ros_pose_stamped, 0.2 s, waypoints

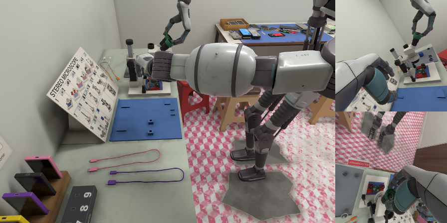R 666 -66 1089, 73 0 -69, -59 50 -63, 34, tips 21 31 153, 33 86 154, 8 85 154. L 783 238 1027, 21 -37 -91, -45 79 -42, 47, tips 21 -24 153, 34 -92 155, 9 -92 154. Base. Camera 718 980 1478, -3 -76 -65, -100 4 -1
right_pose: {position: {x: 0.6656, y: -0.0661, z: 1.0895}, orientation: {x: -0.458, y: 0.796, z: -0.196, w: 0.343}}
right_gripper: {position: 0.0341}
right_thumb: {thumb_x: 0.0210, thumb_y: 0.0311, thumb_z: 0.1526}
right_index: {index_x: 0.0335, index_y: 0.0857, index_z: 0.1541}
right_middle: {middle_x: 0.0081, middle_y: 0.0855, middle_z: 0.1537}
left_pose: {position: {x: 0.7835, y: 0.2382, z: 1.0268}, orientation: {x: -0.251, y: 0.943, z: -0.210, w: 0.057}}
left_gripper: {position: 0.0471}
left_thumb: {thumb_x: 0.0211, thumb_y: -0.0243, thumb_z: 0.1529}
left_index: {index_x: 0.0340, index_y: -0.0920, index_z: 0.1550}
left_middle: {middle_x: 0.0094, middle_y: -0.0917, middle_z: 0.1544}
base: {forward: 0.0000, left: 0.0000, turn_left: 0.000}

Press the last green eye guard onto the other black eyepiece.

right_pose: {position: {x: 0.6750, y: -0.0664, z: 1.0813}, orientation: {x: -0.462, y: 0.796, z: -0.191, w: 0.342}}
right_gripper: {position: 0.0196}
right_thumb: {thumb_x: 0.0243, thumb_y: 0.0611, thumb_z: 0.1430}
right_index: {index_x: 0.0315, index_y: 0.0702, index_z: 0.1502}
right_middle: {middle_x: 0.0079, middle_y: 0.0710, middle_z: 0.1489}
left_pose: {position: {x: 0.7858, y: 0.2383, z: 1.0253}, orientation: {x: -0.252, y: 0.943, z: -0.210, w: 0.056}}
left_thumb: {thumb_x: 0.0210, thumb_y: -0.0244, thumb_z: 0.1529}
left_index: {index_x: 0.0340, index_y: -0.0926, index_z: 0.1550}
base: {forward: 0.0002, left: 0.0000, turn_left: 0.000}
